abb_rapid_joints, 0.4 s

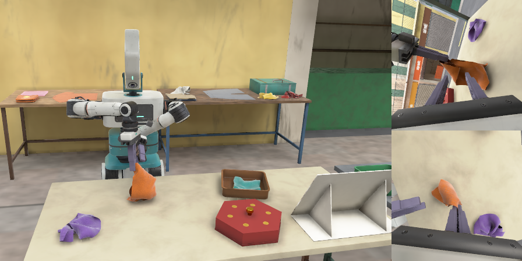R joints 106 10 -93 63 -79 92 -15, 565 -36 979, 10 4 -99, 93 -37 8, 2. L joints 102 -4 -120 129 27 -115 70, 448 2 942, 97 -1 -24, -22 -41 -88, 53. Torso joints 286. Base. Camera 2008 -117 1606, -93 23 -30, 23 97 4
T_ROB_R: MoveAbsJ [106.2,9.7,-93.2,62.9,-78.9,91.6,-14.9], vmax, fine, tool0;
T_ROB_R: g_MoveTo 2.1;
T_ROB_L: MoveAbsJ [102.2,-3.5,-120.2,129.0,26.7,-115.1,69.8], vmax, fine, tool0;
T_ROB_L: g_MoveTo 53.3;
Set_torso [285.8];
Set_base [0.0,0.0,0.0];

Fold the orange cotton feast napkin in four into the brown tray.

T_ROB_R: MoveAbsJ [108.9,9.9,-92.5,62.5,-78.1,91.7,-1.0], vmax, fine, tool0;
T_ROB_R: g_MoveTo 0.0;
T_ROB_L: MoveAbsJ [105.2,-1.5,-119.5,131.1,26.2,-115.2,82.7], vmax, fine, tool0;
T_ROB_L: g_MoveTo 49.3;
